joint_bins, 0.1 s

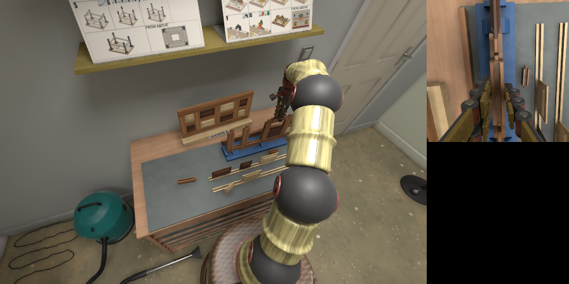R joints 37 26 33 58 -4 60 57, 589 -446 235, -1 -7 -100, -100 4 1, 17. Torso joints 260. Camera 48 158 945, 57 -22 -79, -36 -93 0

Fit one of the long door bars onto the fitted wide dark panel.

128 128 128 128 128 128 128 18 128
